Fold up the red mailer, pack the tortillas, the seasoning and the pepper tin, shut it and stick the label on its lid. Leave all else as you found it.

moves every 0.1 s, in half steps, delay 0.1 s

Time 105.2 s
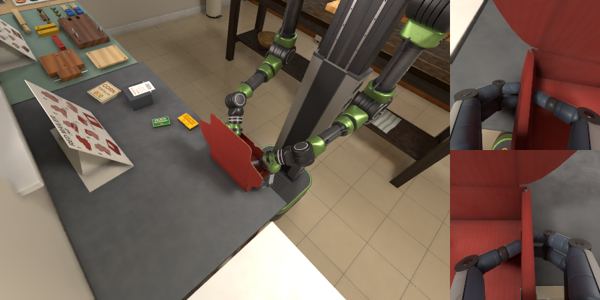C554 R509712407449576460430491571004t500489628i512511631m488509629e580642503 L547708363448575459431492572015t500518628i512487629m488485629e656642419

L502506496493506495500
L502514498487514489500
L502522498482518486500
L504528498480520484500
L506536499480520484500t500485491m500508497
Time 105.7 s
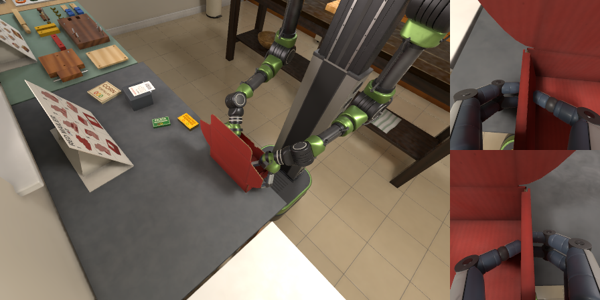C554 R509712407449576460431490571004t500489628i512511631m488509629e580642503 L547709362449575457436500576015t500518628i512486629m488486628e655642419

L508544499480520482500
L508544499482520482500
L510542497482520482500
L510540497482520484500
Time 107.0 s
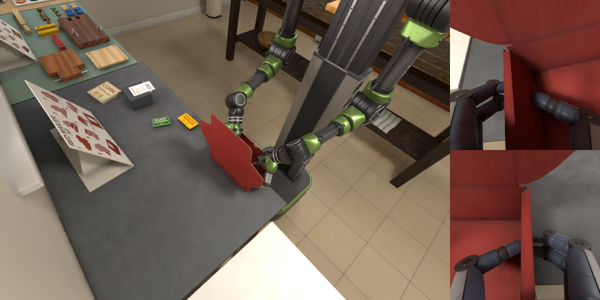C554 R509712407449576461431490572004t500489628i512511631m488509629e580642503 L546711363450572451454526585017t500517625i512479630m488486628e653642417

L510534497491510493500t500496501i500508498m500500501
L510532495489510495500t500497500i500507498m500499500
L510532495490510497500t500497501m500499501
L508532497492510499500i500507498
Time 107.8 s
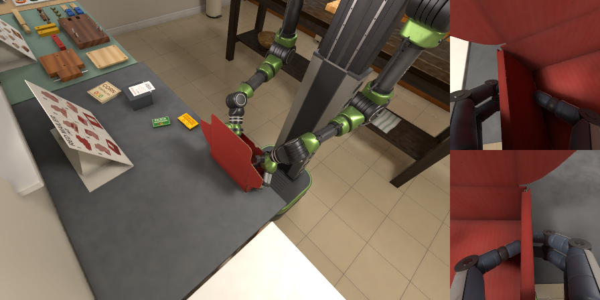C554 R510712407448576461431490572004t500489628i512511631m488509629e580642503 L547711363452573451461533586022t500520628i512477631m488484630e652642416

L508528497503496508500t500494498i500509497m500502499
L508524497509488513500t500489495i500512495m500505497
L508520497516484516500t500486493i500515494m500508496
L508516495516482518500
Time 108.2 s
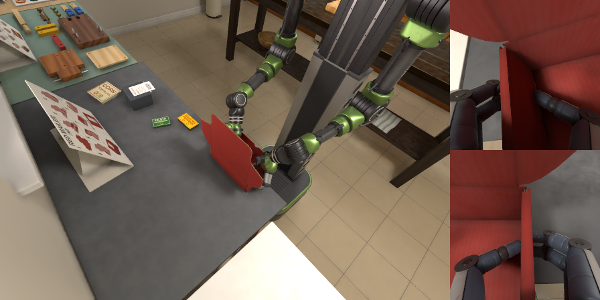C554 R510712407448576461431490572004t500489628i512511631m488509629e580642504 L547712363453574452456527585019t500519628i512480631m488486628e652643416

L506514495518480518500
L506510497516480518500i500511495
L504510498511488513500
hold
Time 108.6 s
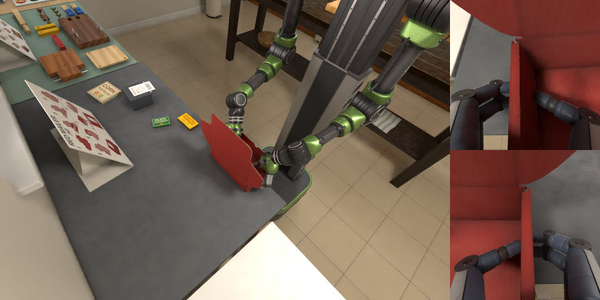C554 R510712407448576461431490572004t500489628i512511631m488509629e580642504 L547712363453576456443512581016t500519628i512484630m488487628e653642417

L502508498499500506500
hold
hold
L502508498498500504500t500490495i500506497m500504498
L502506498500498504500t500496498i500502499m500501499
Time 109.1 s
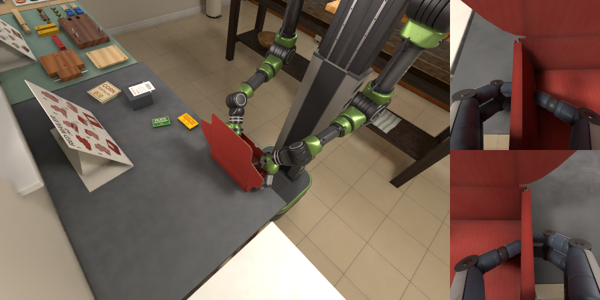C554 R510712407448576461431490572004t500489628i512511631m488509629e580642504 L547712363453576456442511581016t500519628i512484630m488487628e653642417

L500504498t500501500i500499500m500499500
L500502500501498506500t500502500i500498500m500498500
L498500500501498506500t500503500i500496500m500497500
L498498500t500503500i500496500m500496500
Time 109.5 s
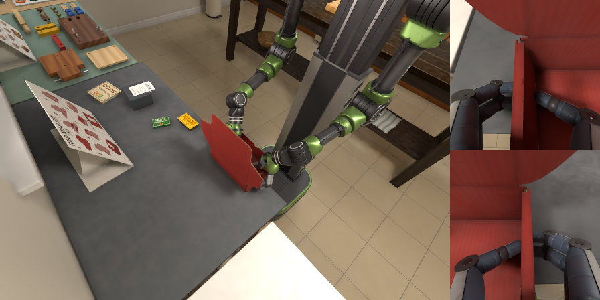C554 R510712407448576461431490572004t500489628i512511631m488509629e580642504 L547712363453577457441509580020t500521629i512483630m488486628e653642417

L498498500502498504500t500512500i500488500m500486501
L498498502i500489501m500486502
L498498502502498502500t500510501
Lt500506500
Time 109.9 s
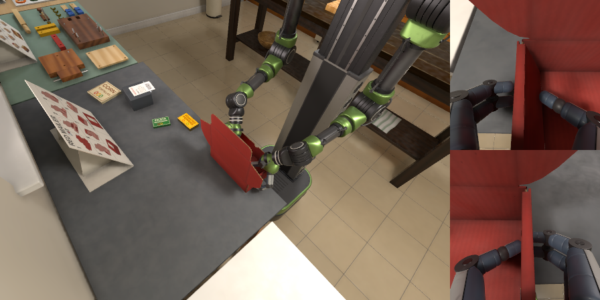C554 R510712407448576461431490572004t500489628i512512631m488509629e580642504 L547711363452577457440507580040t500531629i512474630m488475629e654642418

hold
Lt500501500i500499500
hold
Lt500499501
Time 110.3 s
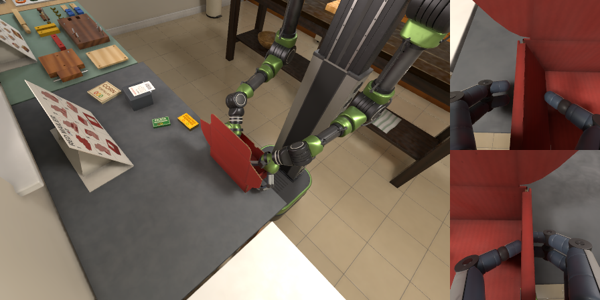C554 R510712407448576461431490572004t500489628i512512631m488509629e580642504 L547711363452577457440506579050t500537629i512470631m488470630e654642418

Lt500498501
Lt500497501
Lt500497500
L498502500
L496502498t500498500
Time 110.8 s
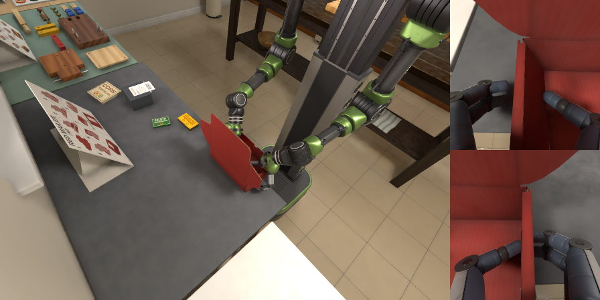C554 R510712407448576461431490572004t500489628i512512631m488509629e580642504 L547711363452577457440506579048t500535630i512470631m488470630e654642418

Lt500498500
hold
Lt500498499
hold
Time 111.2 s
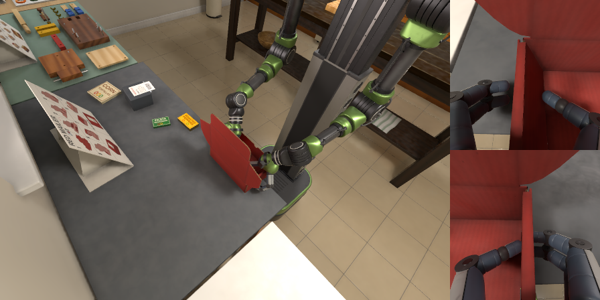C554 R509712407448576461431490572004t500489628i512512631m488509629e580642504 L547711363452577457440506579047t500534630i512470631m488470630e653642417

hold
L500498500496502500500t500500501i500509500m500508500
L502496498494504499500t500498499i500501499m500501500
L502496498494506499500t500492497i500504498m500504499
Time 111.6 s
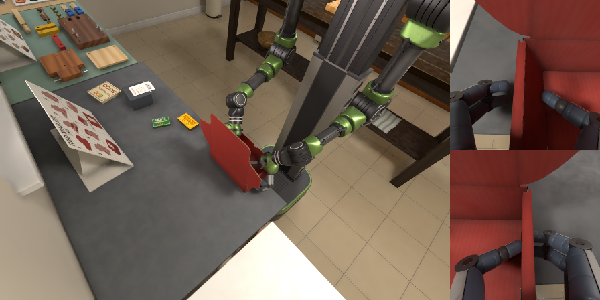C554 R509712407448576461431490572004t500489628i512512631m488509629e580642504 L547711363452576457440507580045t500533630i512471631m488472630e653642417

L502496498494506499500t500485493i500506496m500506497
L502496498494506499500t500482492i500510496m500510496
L502494498494504497500t500487494
Rt500513490i500493497 L502494498496504496500t500488496i500510498m500510498
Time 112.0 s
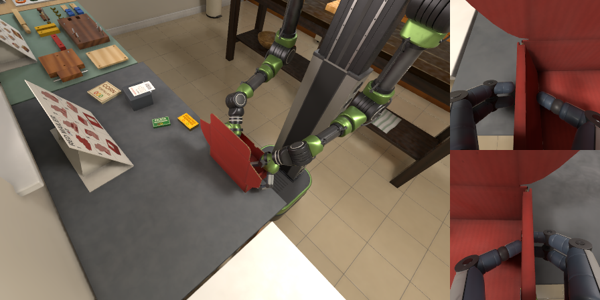C554 R509712407448576461431490572004t500489628i512512631m488509629e580642504 L547710362451575456443511581026t500522625i512479627m488479628e654642418

L504494498496504496500t500488496i500508499m500508499
L504494496496504498500t500488496i500507499m500507499
L505494493496504498500t500488495i500508498m500505499
Lt500489496i500507498m500503500
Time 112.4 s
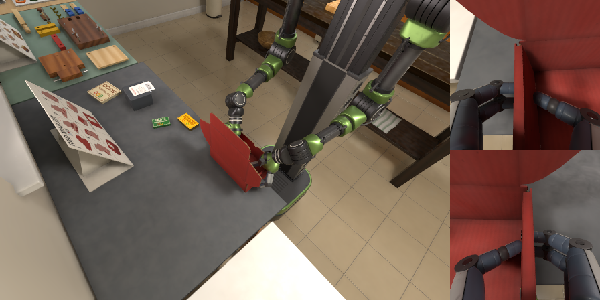C554 R509712407449576461431490571004t500489627i512512631m488509629e580642504 L547709362451575455445514582015t500518625i512485627m488488626e654642418

L504498496t500492497i500505499m500501501
Lt500494498i500503500m500498502
Lt500496499i500501500m500497502
Lt500498500i500499501m500496502
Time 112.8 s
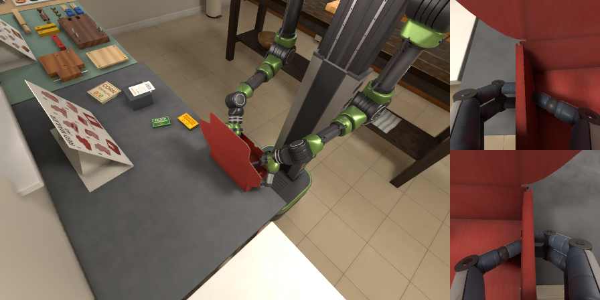C554 R509712407449576460431491571004t500489627i512512631m488509629e580642504 L547709362451574454446515583013t500518627i512486628m488489627e654642418

Lt500497499
L502500498502500500500t500491495i500504498m500502499
L502498498502498502500t500486492i500508496m500507496
L500498498504496504500
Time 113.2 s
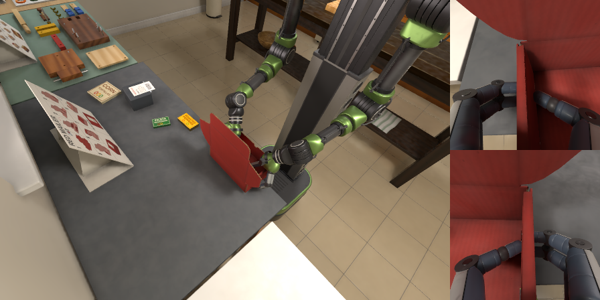C554 R509712407449576461431490572004t500489627i512512631m488509629e580642504 L547709362451574454446515583016t500519628i512486629m488486629e654642418

L500498498504496504500t500486492i500509496m500507497
L502498498504496504500t500486493i500509496
Li500509497m500506499
R498510502 L500500500504498502500t500490496i500509496m500507498
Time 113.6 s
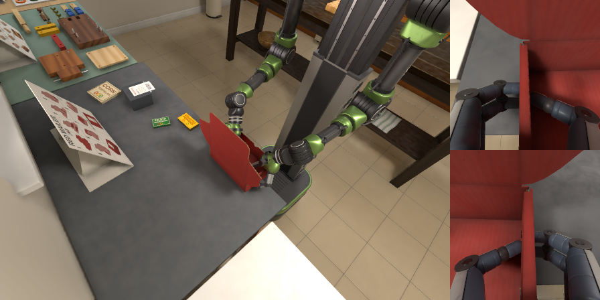C554 R509712407449576461431491571004t500489627i512512631m488509629e580642504 L547709362451575455444512582005t500512625i512489628m488491626e654642418

L500498500504498504500i500510496
L500498500504496504500t500489495m500508497
L500498500504496504500t500489494i500510495m500508496
Lt500488493i500510494m500509495
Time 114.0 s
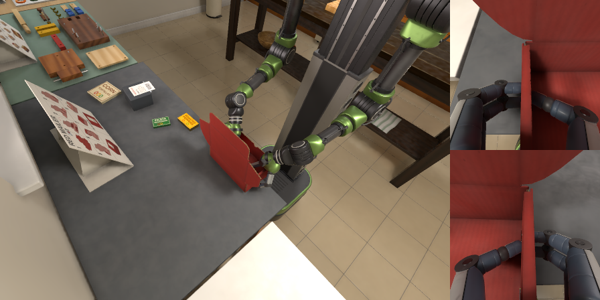C554 R509712407449576461431490572004t500489627i512512631m488509629e580642504 L547709362451575456442510581005t500513627i512490629m488492628e654642418

L500500500504498504500i500511494
L500500500504498504500
L500500500504496504500
L500498500504496504500
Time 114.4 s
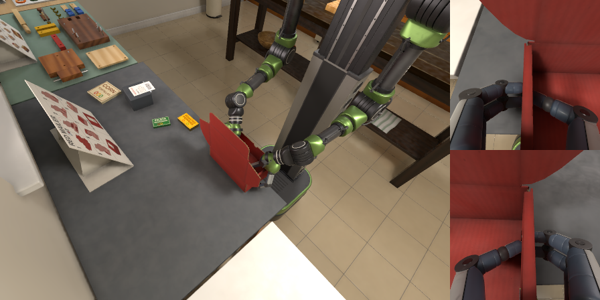C554 R509712407449576461431490572004t500489627i512512631m488509629e580642504 L547709362450575456440507580004t500513627i512491629m488492628e654642418

L498498502504496504500
L498498502504498504500
L498498502504498504500
L500500500504498502500
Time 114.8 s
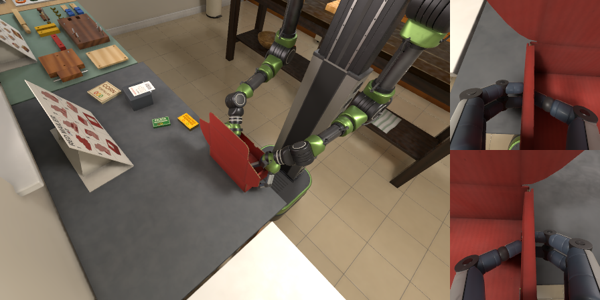C554 R509712407449576461431490572004t500490627i512512631m488509629e580642504 L547708362450575457438504578004t500512627i512491629m488491628e654642418

L500498500504496502500
L498498500504496504500
L498498502504496504500
L498498502504496504500t500488494i500509495m500511494
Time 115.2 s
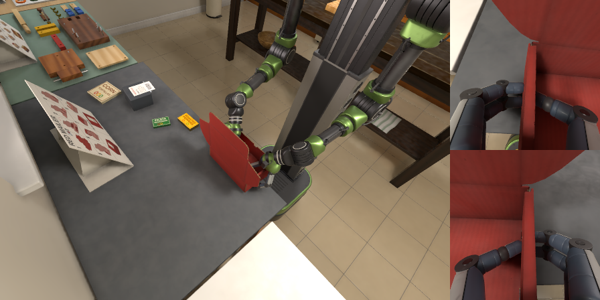C554 R509712407449576461431490572004t500490627i512512631m488509629e580642504 L547708362450575457436501577004t500512627i512491629m488491628e655642418

L500498500504496504500
L498498500504496504500
L498498500504496504500
hold
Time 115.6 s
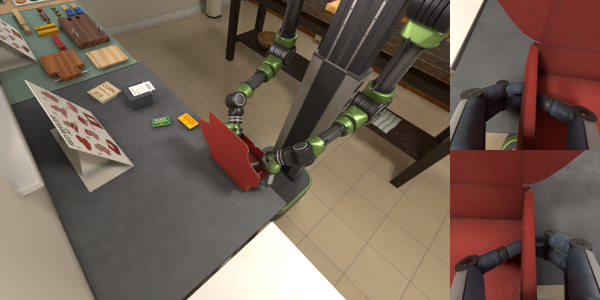C554 R509712407449576461431490572004t500490627i512512631m488509629e580642504 L547708362449575458435499576004t500512628i512492629m488490629e655642419

Lm500512492
hold
hold
L500508502496506496500
L500518502491512493500
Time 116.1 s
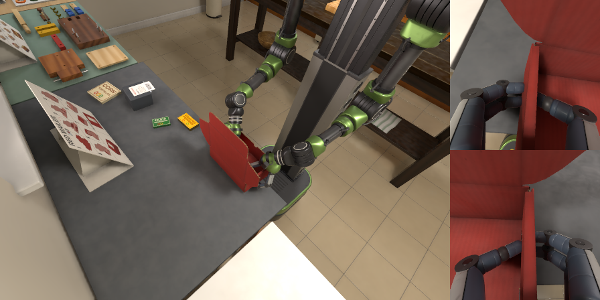C554 R509712407449576461431490572004t500490627i512512631m488509629e580642504 L547708362449575458434498575004t500512628i512492629m488490629e655642419

L498524502487516489500
L498526502485516488500
L500528502485516488500t500491495i500509495
L500534502484518486500t500489494i500511494
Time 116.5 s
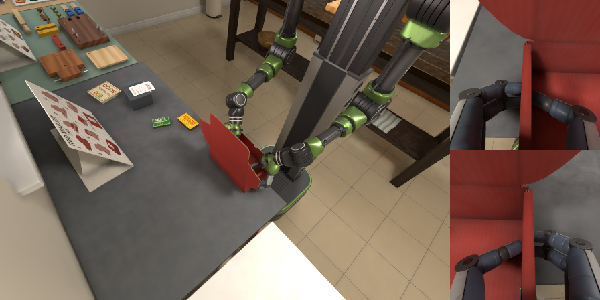C554 R509712407448576461431490572004t500490627i512512631m488510629e580642503 L547710361449574456442508581004t500512627i512489629m488491628e654642418

L500534502484518486500t500488492i500511495m500509497
L500530502485518488500
Rt500512491i500491496 L502530502485518488500
L502530502485518490500
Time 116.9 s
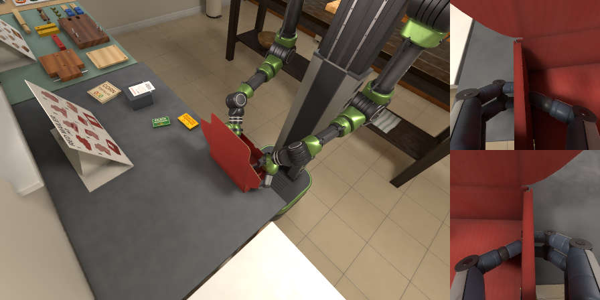C554 R509712407448576462431490572004t500490627i512512631m488510629e580642503 L547711362451574454450520585005t500511626i512487630m488491628e652642417

L502528502487514493500
hold
hold
hold
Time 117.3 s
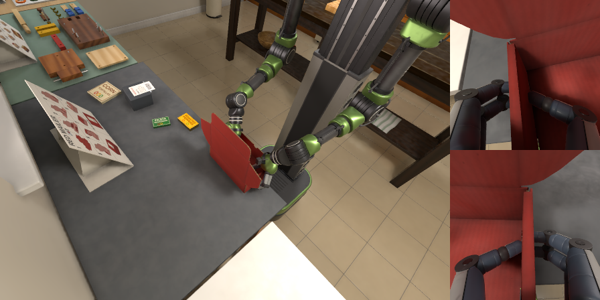C554 R509712407448576462432490572004t500490627i512512631m488510629e580642503 L547711362452574452456527586005t500511626i512485631m488492628e652642416

L502528502494508501500t500492496i500513494m500506497
L502530502492510499500t500495498i500510496m500503499
L502530502490512499500t500497500i500509497m500502500
L502530500490512499500t500498500i500508497m500501500
L502530500490510501500t500499501i500508498m500500501
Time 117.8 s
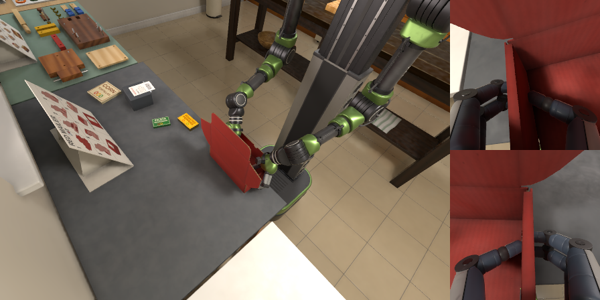C554 R509712407448576462432490572004t500490627i512512631m488510629e580642503 L547711362452573452459529586006t500511626i512484631m488492628e651643416

L502530500490510501500i500508498
Lt500500501i500507498m500499501
hold
hold
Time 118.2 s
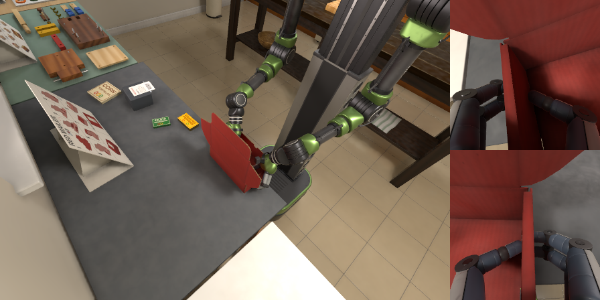C554 R509712407448576462432490572004t500490627i512512631m488510629e580642503 L547712362453574452463533587008t500512628i512483632m488491629e651643415

L500524500501498512500t500496498i500510496m500501499
L500522500510490517500t500492495i500513494m500505497
L502518500514482521500t500489493i500515493m500507496
L502514500516480520500
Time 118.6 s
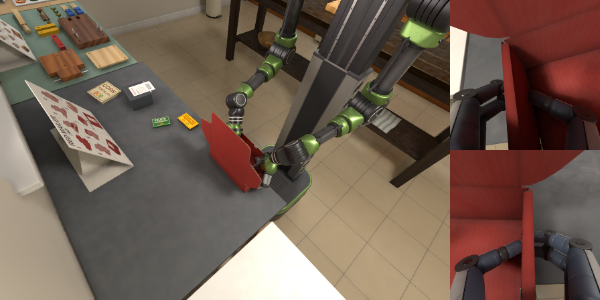C554 R509712407448576462432490572004t500490627i512512631m488510629e580642503 L547712362453575454460529587007t500512628i512484632m488492629e651643415

L500512500516480520500i500514493
L500510500516482518500m500507496
L500508500511488513500i500512494
hold
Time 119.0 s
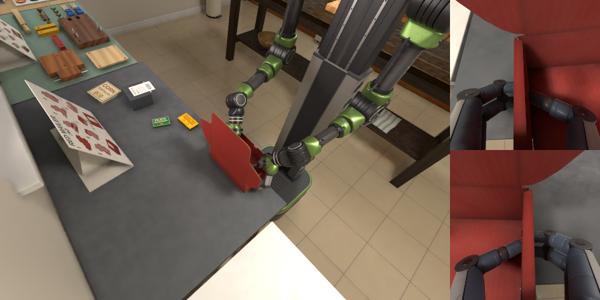C554 R509712407448576462432490572004t500490627i512512631m488510629e580642504 L547712362452576456447514583005t500512627i512488631m488491629e652643416

L500508502499498506500
hold
hold
hold
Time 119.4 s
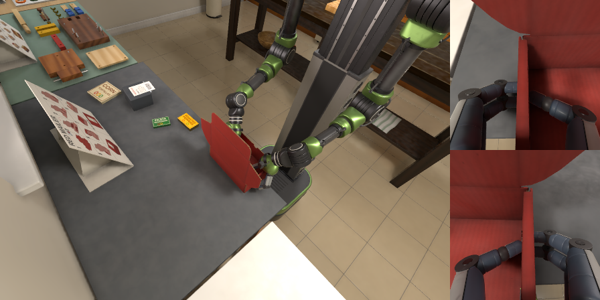C554 R509712407448576462432490572004t500490627i512512631m488510629e580642504 L547712362451576457444510582004t500512627i512489631m488491629e652642417

R500506504498496504500t500510493i500492496m500493496 L500504502496502502500t500491494i500508495m500507496
R500502504498494504500t500508494i500494497m500494497 L498500500496504500500t500493496i500507496m500505497
R496498500498494504500t500507496i500495498m500496498 L496496496t500494497i500506497m500504498
R489496495t500506496i500496498 L489494493496502502500t500495498i500505498
R480494486498496502500t500505497m500497499 L480494484t500496498i500504498m500503499
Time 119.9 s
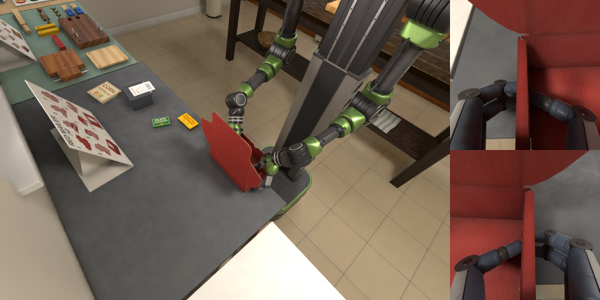C554 R509712407448576461431488571005t500489627i512513632m488510630e580642504 L547712362451576457445512583005t500512628i512489631m488491629e652643417

R471496477498496502500i500497499 L474494479m500502499
R465498470498496502500t500505497m500498499 L469496471t500498499i500502499m500501500
R462498468498496500500 L467498469500498500500
R462500468t500504498 L467500469
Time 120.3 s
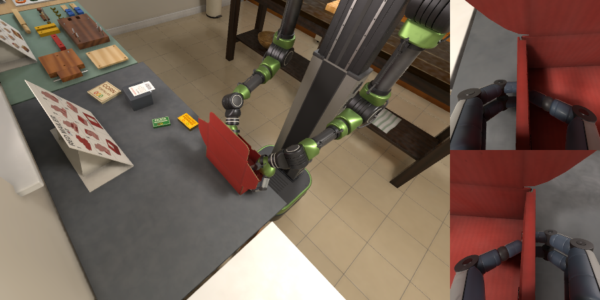C554 R504711403448575460429488570005t500489628i512513631m488510630e577643500 L542711358450575456445512583006t500512628i512488631m488491630e648643414

R465502470 L469502473500498500500m500501499
R473506477i500497499 L476504478i500502499
R482508486500498502500 L482506484500498502500
R491508493 L491506493
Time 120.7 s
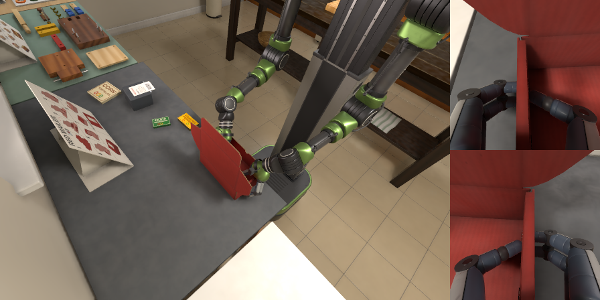C554 R498711398449575459429489569006t500489628i512513632m488510630e571643493 L536711353451575456444512582006t500513628i512488631m488491630e642643410

R496504496498498502500
R498504498
Lt500497498
Lt500496498i500503499m500502499
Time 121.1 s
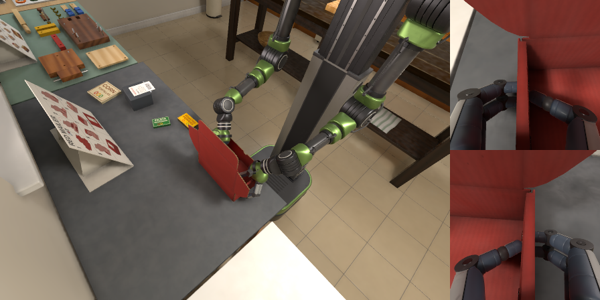C554 R497712397449576460428488568006t500489628i512513632m488510630e569643491 L535712352452576456444511582006t500513628i512488631m488491629e640643409

Rt500503498i500498499m500499499 Lt500497498i500502499m500501499
Rt500501500i500499500m500499500 Lt500499500i500501500m500501500
Rt500499500i500501500m500501500 Lt500501500i500499500m500499500
Rt500498500i500502500m500502500 Lt500503500i500498500m500498500
Rt500497500i500503500m500504500 Lt500504500i500496500m500496500
Rt500496500i500504500m500505500 Lt500505500i500495500m500495500
Rt500487500i500511499m500513500 Lt500512501i500488500m500486501
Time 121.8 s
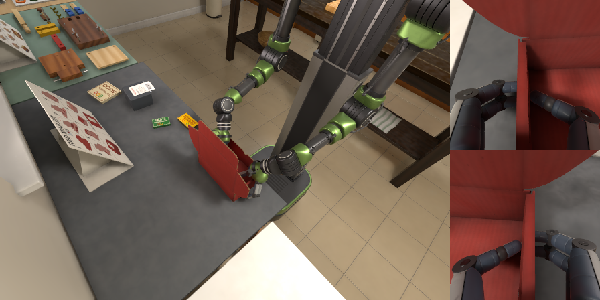C554 R497712396449576459428488568011t500486628i512516632m488513630e569643491 L535712352451576456444511582012t500516628i512485632m488488629e640643409

Rt500483501i500514499m500517501 Lt500514501i500485499m500483501
L502504500t500512501m500486501
Lm500492500
hold
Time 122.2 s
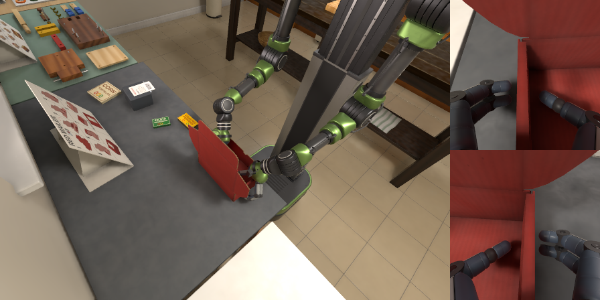C554 R497712396449576459428488568042t500470629i512529631m488529631e569643491 L535712352451575456444511582041t500530630i512471631m488472631e640643409

hold
Lm500499500
hold
R500500502498500500500 L500500502
R502480504495506492500 L502478502506494501500
R505456506496514484500 L504454504516488500500
